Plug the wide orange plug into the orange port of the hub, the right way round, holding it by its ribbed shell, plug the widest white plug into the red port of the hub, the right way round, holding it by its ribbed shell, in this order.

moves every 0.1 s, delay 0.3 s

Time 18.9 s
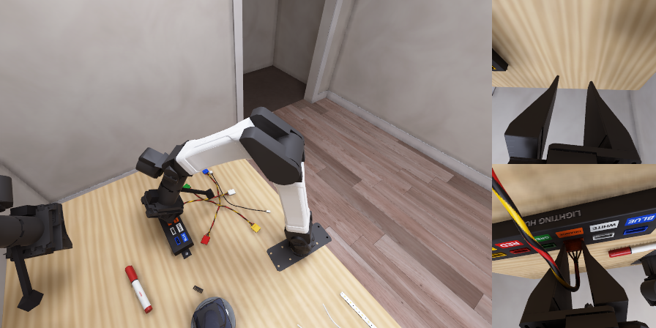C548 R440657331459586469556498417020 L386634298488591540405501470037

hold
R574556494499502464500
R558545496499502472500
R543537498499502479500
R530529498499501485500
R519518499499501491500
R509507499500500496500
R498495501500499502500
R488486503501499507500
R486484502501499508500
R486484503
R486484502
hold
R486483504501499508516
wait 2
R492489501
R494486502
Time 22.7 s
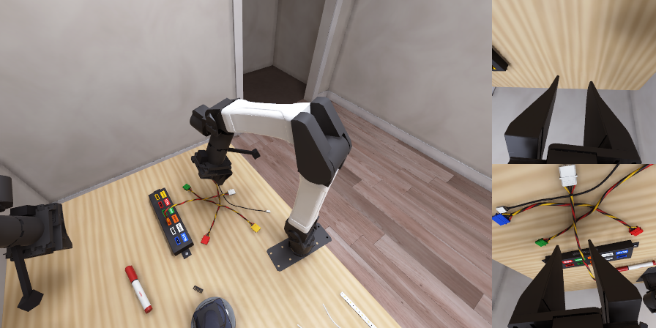C548 R476641357470594482550499414036 L386634298488591540405501470037

R501503500
hold
R500503499
R501509500499500503500
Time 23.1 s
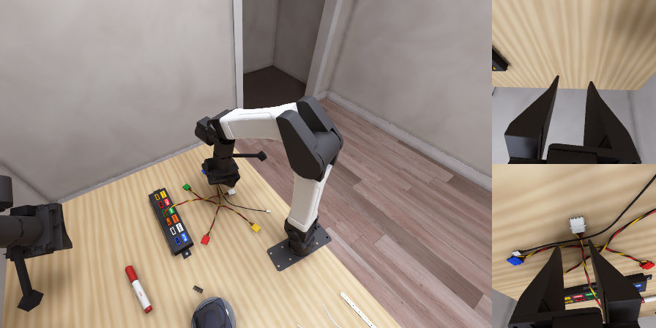C548 R485651362487599490545497411036 L386634298488591540405501470037

R503516499499501505500
R505522498498501505500
R504522498497501504500
R503517499498501503500
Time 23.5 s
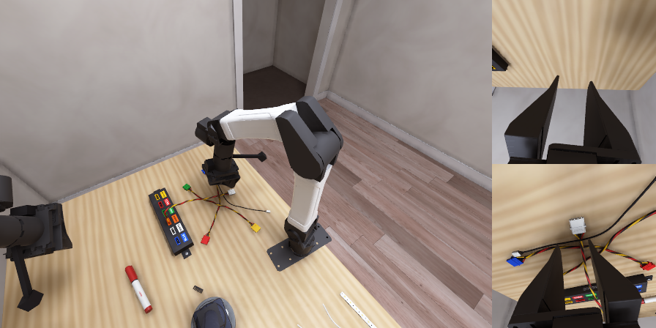C548 R485653362486598489545497411036 L386634298488591540405501470037

R501513499498501503500
R501511499
R501510500499500502500
hold
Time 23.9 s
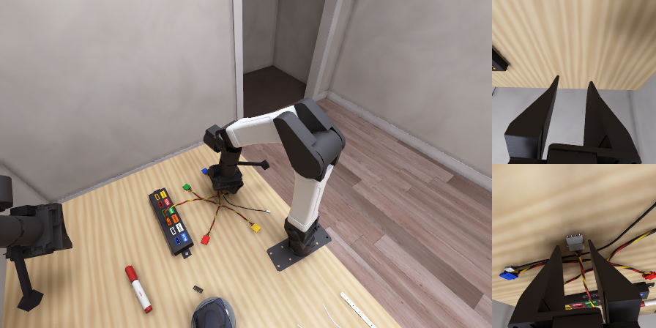C548 R487660361480597487544496410036 L386634298488591540405501470037

R501504500499500501500
hold
hold
R501504500500499500464
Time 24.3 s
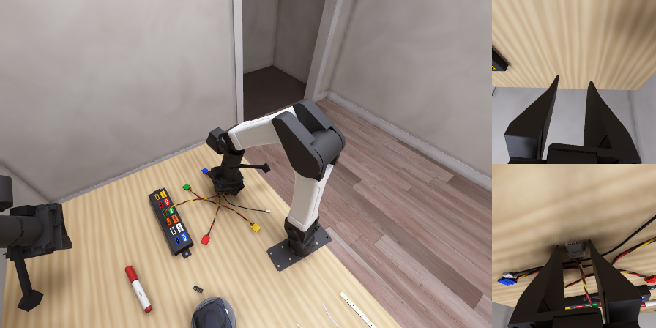C548 R487663361478596486544497410036 L386634298488591540405501470037

hold
hold
hold
hold
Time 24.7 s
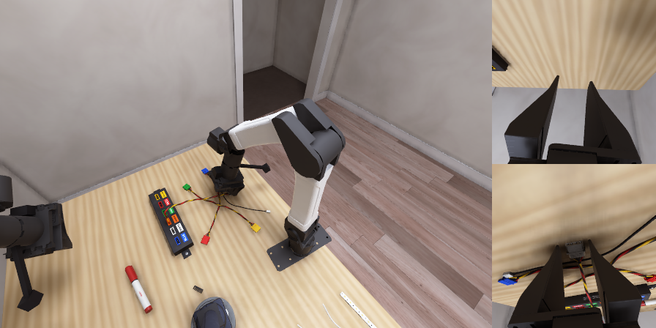C548 R487663361477596484543496410029 L386634298488591540405501470037

hold
R499500502504502502500 L518494510500496494504
R498494501506504504500 L537489520500492487500
R497489500508506505500 L546486527500491484500
R494487498508506506500 L545487525499490483500
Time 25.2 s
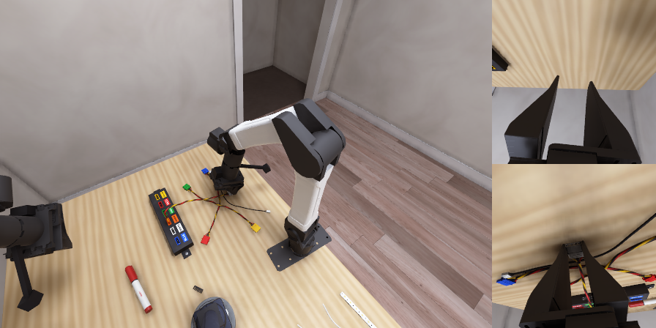C548 R487663361477596484544496410020 L386634298488591540405501470037

R493486496507506507500 L543489524498490483500
R492486494506506508500 L541490523497490483500
R491486492505506508500 L539491522496490483500
R491486490504506508500 L539492520496490483500
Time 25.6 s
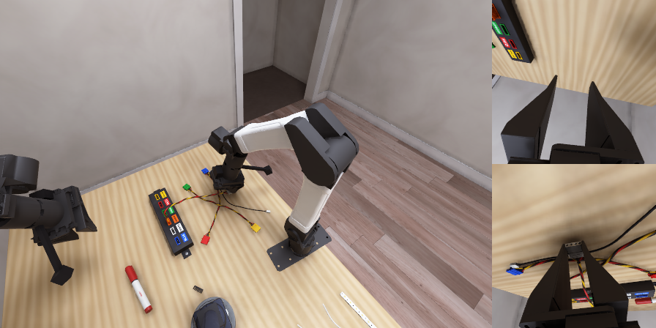C548 R486660360471596495537506407020 L402629307501592540411519460041

R490486488504506508500 L538493518495490483500
R490486487503506509500 L536493517494491484500
R489486486502506510500 L534493517493490484500
R488486486502505510500 L532494515492490485500
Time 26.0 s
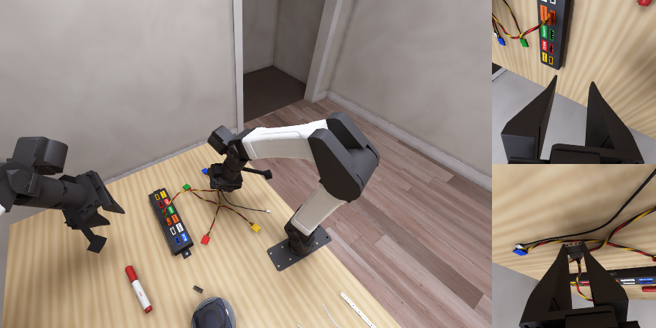C548 R484655358463593503529515406020 L416626315515591537422534448041

R487486485501505509500 L530495513491491485500
R486486483501505509500 L528496513491491485500
R486486483500505510500 L526498512490491486500
R485487482500504510500 L525499511489491487500
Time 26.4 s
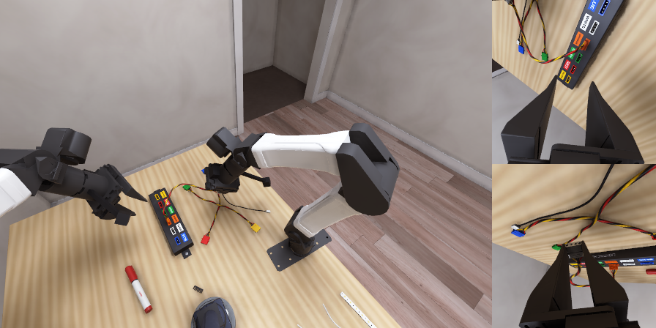C548 R479649352451586510518522404020 L431624321532589532441545433041

R484487481499504510500 L524500510488491487500
R484487480498504510500 L521501509488491487500
R484487479498504511500 L519502508488491488500
R483488478498504511500 L517503508487492488500
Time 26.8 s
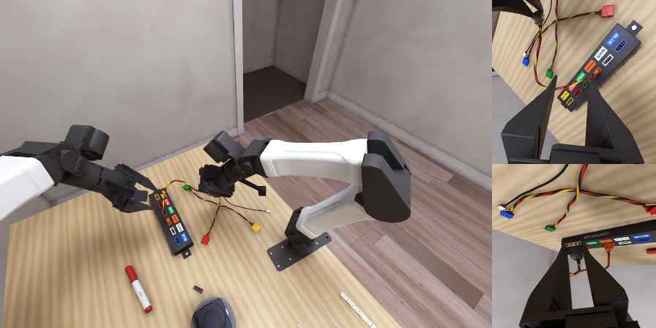C548 R474645347442580513510523403020 L440623325544586525457545422041

R482488477497504510500 L516504506486492489500
R483487479497503509500 L515505505486492489500
R489491486498502506500 L514505504486492490500
R494495494 L511506503486493491500
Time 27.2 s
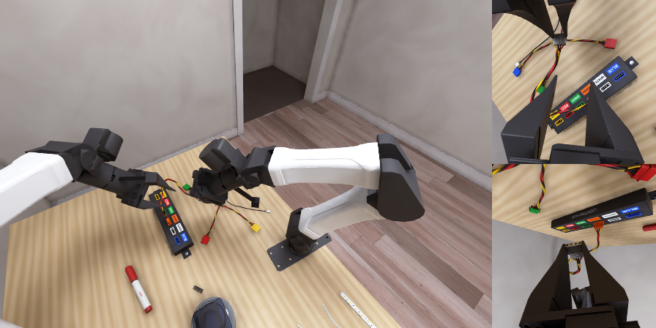C548 R468640339432572515502522402020 L448624328555582516474535410041

L507506502490495494500
hold
L502502500
hold
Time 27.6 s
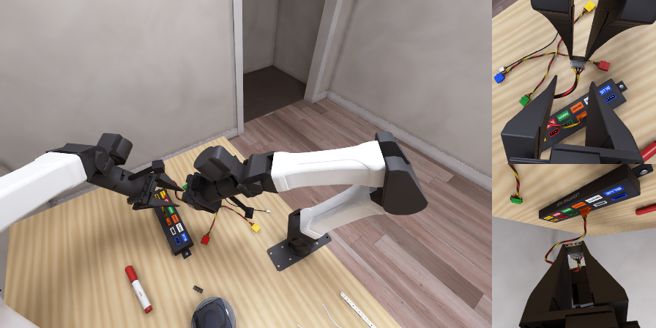C548 R463637332427566515496518402020 L453625330566575506490517402041

L502503500499500499492
L506509498499500498500
L510515497499500497500
L512516496498500497500
L510512498498500497500
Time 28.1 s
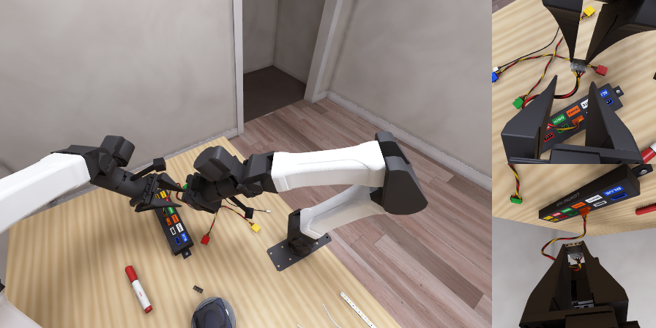C548 R463637332427567515496518402020 L454626330568573505492514401041

L508509499
L507508499499501499500
L506507497
hold
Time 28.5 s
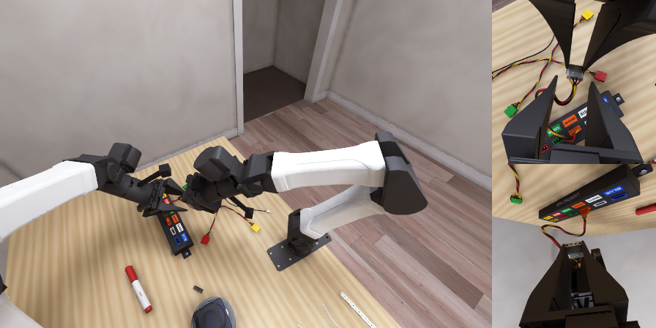C548 R463637332427567515496518402020 L458630329570571505493514401033

hold
L501504498498500499500
hold
L502503498
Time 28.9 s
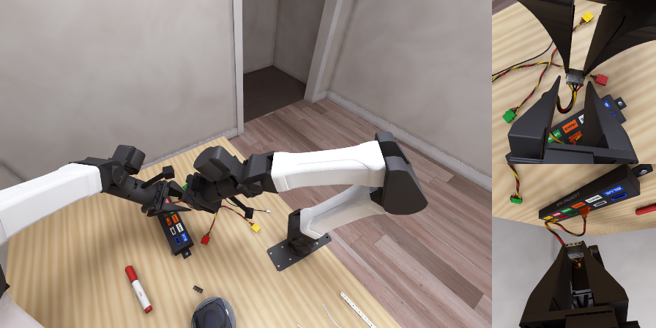C548 R463637332427567515496518402020 L459632329571570505492514401033

hold
L502503499498500500489
L499503500497499498500
L497503500495499497500
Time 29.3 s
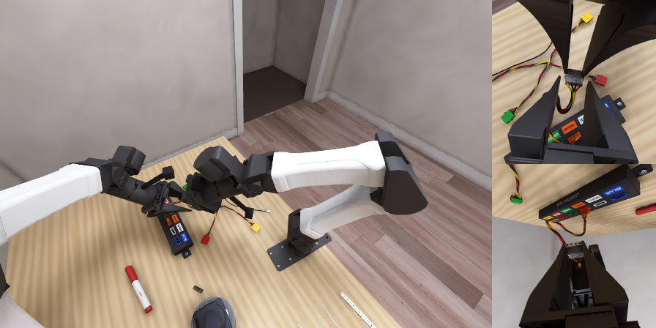C548 R463637332427567515496518402020 L459632329571570505493514401033

L501503499496500497500
L505503499
L506504500499500500500
L506507499
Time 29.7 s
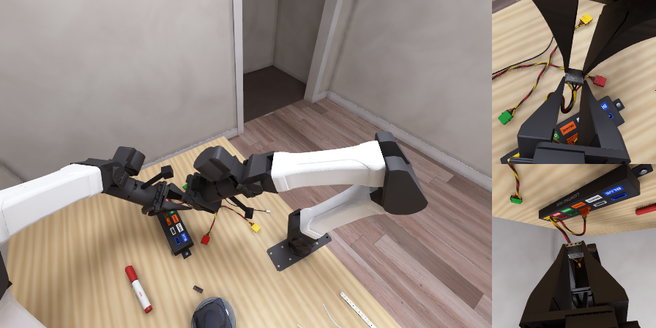C548 R463637332427567515496518402020 L459632329573568504494512401022

hold
L504505499
hold
hold
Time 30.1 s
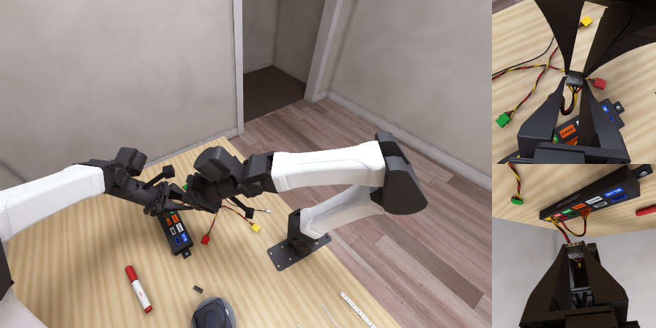C548 R464637332427567515496518402020 L460633329574568503494511401022

L503505499499500500477
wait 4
L503505499500501501500
hold
hold
R494495500500500504518
hold
hold
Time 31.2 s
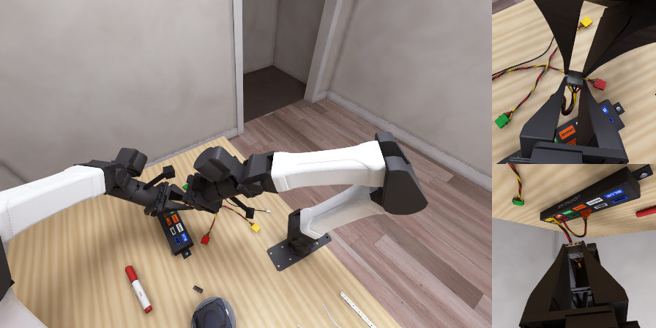C548 R464637332428567515496518402020 L460633329574567503494511401020

hold
R500495498
R511486496
R524476494500499501500 L502505500
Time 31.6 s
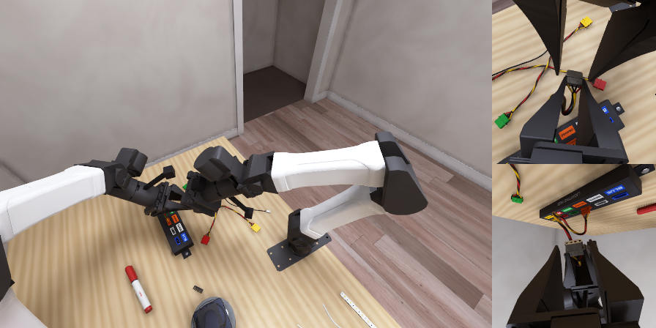C548 R463636332427566515496518402038 L460633329574567503494511401020

R533470493 L496506502505505502500
R536470495 L489507505512510504500
R539475500 L485505507515513504500
R538480504 L482503509516513504500
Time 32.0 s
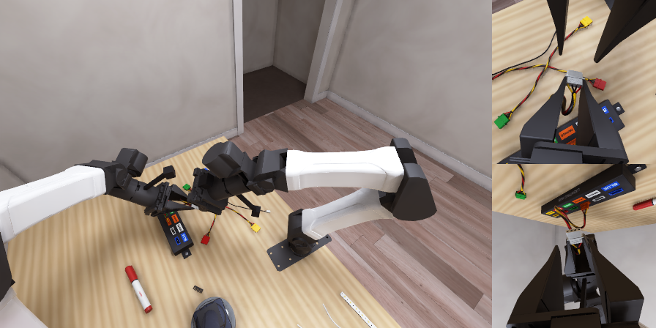C548 R470631331426565515496518402038 L460633329574567503494511401020

R526488503 L482503509515512504500
L482504508515513505500
R503498500500500500500 L483505507515513505500
L484506507514513505500
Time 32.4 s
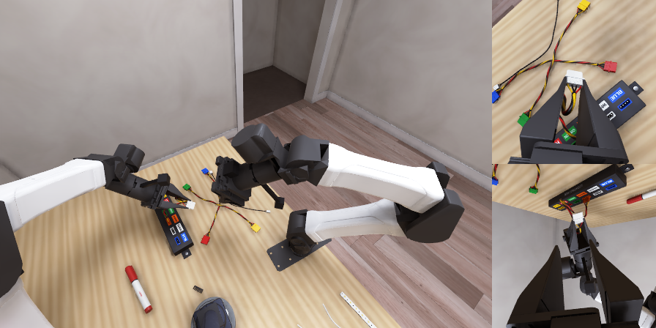C548 R484622331426565515496518402038 L455635332571570504476530408020

L484505507514513505500
L484505507514513505500
R501498500 L484505506514514505500
L485505506514514505500
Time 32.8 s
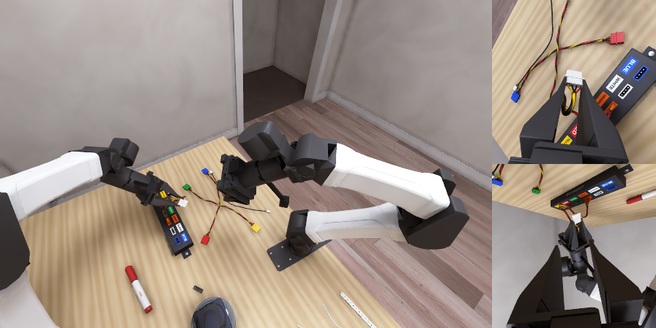C548 R485621331426565515496518402038 L449637335567574507458546422020

L486505506513514505500
L487505505513514506500
L487505505513514506500
L487505505513514506500
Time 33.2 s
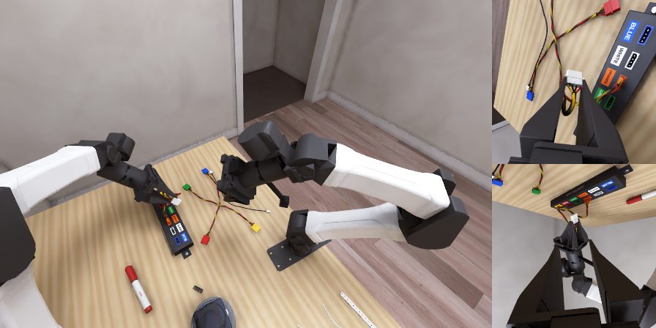C548 R485621331426565515496518402038 L443638337564576509441556442020

L488505506513514506500
L489506506513514506500
L488506505513514506500
L489506505513515506500
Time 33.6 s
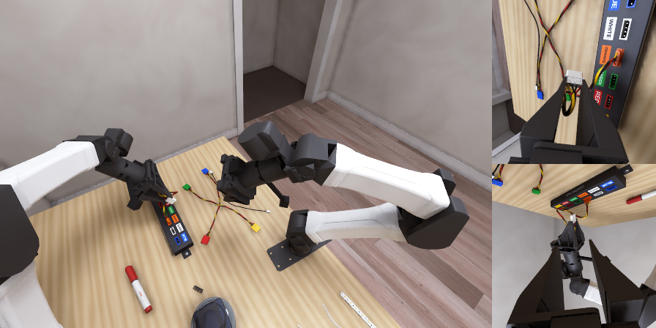C548 R485621331426565515496518402038 L439640338561579511429560462020

L490506506512515506500
L489505506512515506500
L489504505513515507500
L490505505513515507500
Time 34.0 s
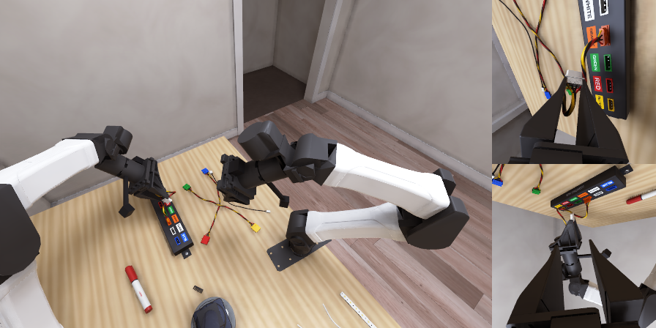C548 R485621331426565515496518402038 L435642340557581513420558488020

L491504505512515507500
L492503504512515507500
L494502504513516507500
L495502504513516507500
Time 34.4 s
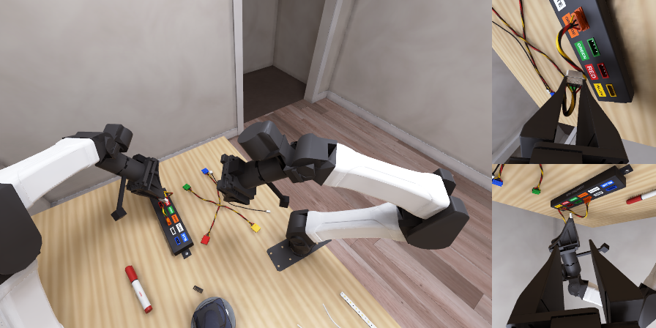C548 R485621331426565515496518402038 L432644342553584515415550518020

L495503503512516508500
L494503503512516508500
L495503503512516508500
L496503503512516507500
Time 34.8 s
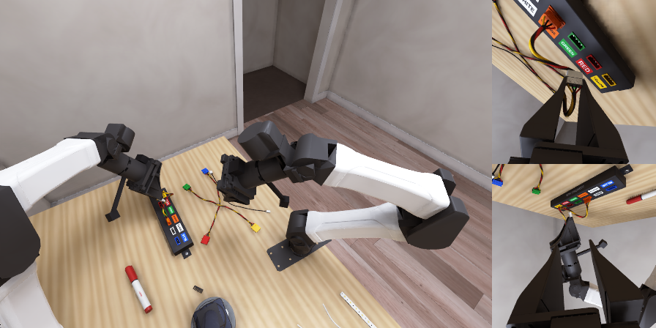C548 R485621331426565515496518402038 L429646342549586517418538542020

L497503503511517508500
L497503502511517508500
L498502502511517508500
L499502502510515507500
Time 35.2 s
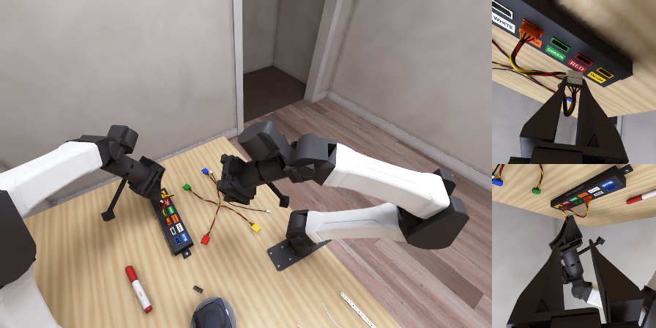C548 R485621331426565515496518402038 L428647343545587519427523564020

L499501503507510505500
hold
L499498501502501501500
hold
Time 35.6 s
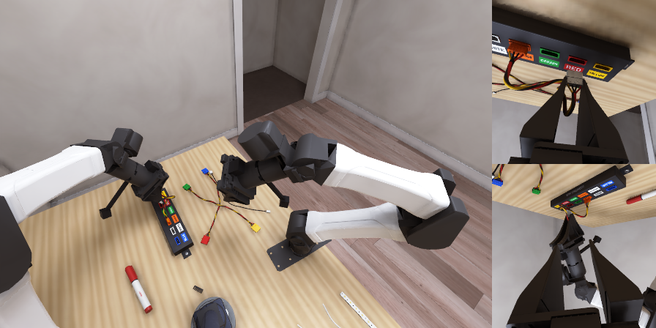C548 R485621331426565515496518402038 L427649343541589521440509579020

L499499501
L499503500503501502500
L499507499503502502500
L498510498501502502500
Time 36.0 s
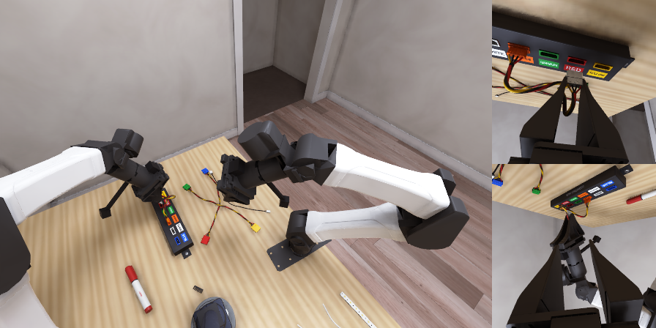C548 R485621331426565515496518402038 L427649343540589521442507581020

L499511499
L497509501500500501500
L495508501500499501500
L497507501
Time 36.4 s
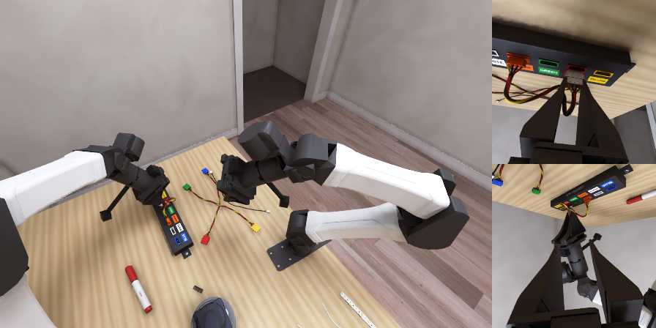C548 R485621331426565515496518402038 L427652342539589521444505583020

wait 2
L498499502501499500500
L499493504
L501496504
L502501505500500500500
L498506504
L496509503
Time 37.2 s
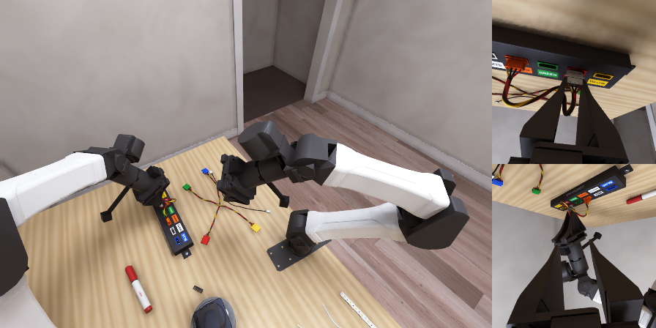C548 R485621331426565515496518402038 L427652342539589522443505582020

L498507502
L498506502500500501500
hold
hold
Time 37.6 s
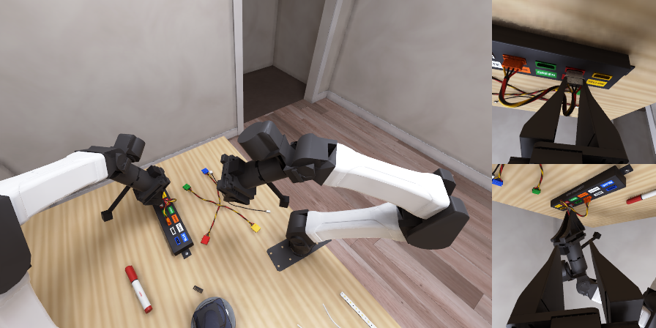C548 R485621331426565515496518402038 L426653343539589521443506582020

L497504501502500501500
L497502500
L494502499502500501500
L495503498
L496506498498500503500
L498508498495500506500
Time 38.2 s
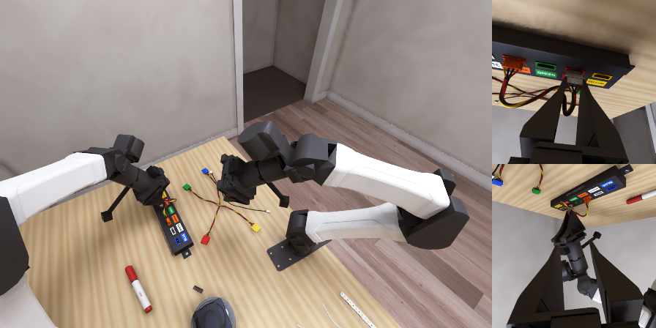C548 R485621331426565515496518402038 L426653343540589523443505582020

L497509499492500511500
L498510500489500515500
L498513501488500517500
L498515501489500516500
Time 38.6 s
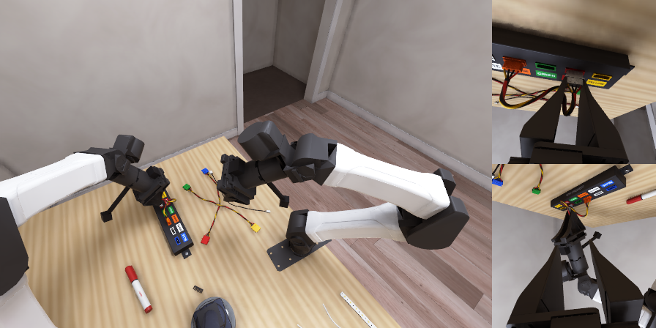C548 R485621331426565515496518402038 L427653343538590522443504582020

L499518501491501513500
L500521501492501510500
L499522501494500507500
L499522501
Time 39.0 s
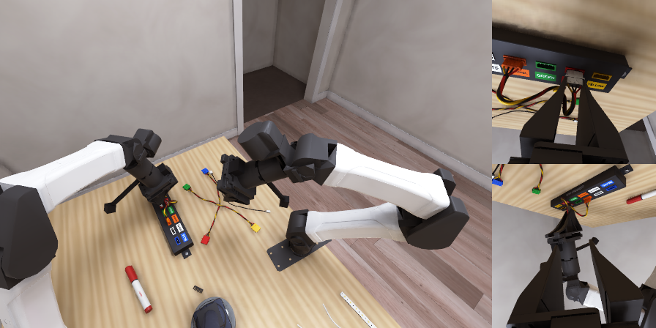C548 R485621331426565515496518402038 L427653343523597511443504582020

hold
hold
L498513498501500495500
L496505495503500490500
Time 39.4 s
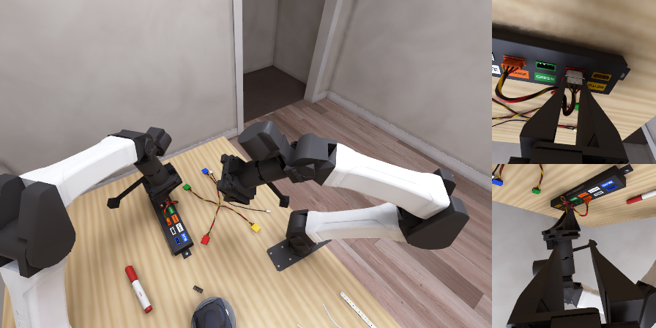C548 R485621331426565515496518402038 L427653343513599505443503582020

L495504491504499489500
L494505489501499493500
L495507489496500501500
L498508491490500508500
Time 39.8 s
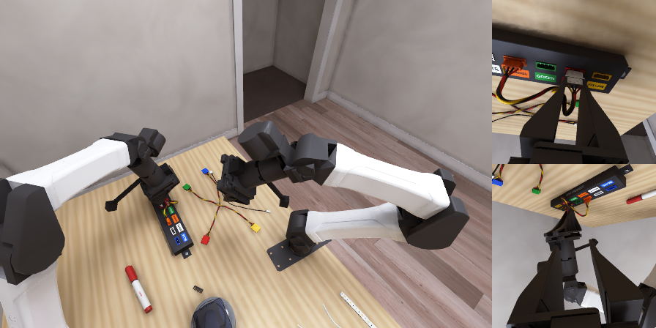C548 R485621331426565515496518402038 L426653343522597510443504582020

L497509492488500512500
L498512492488500512500
L500515493490500509500
L502517495492500506500
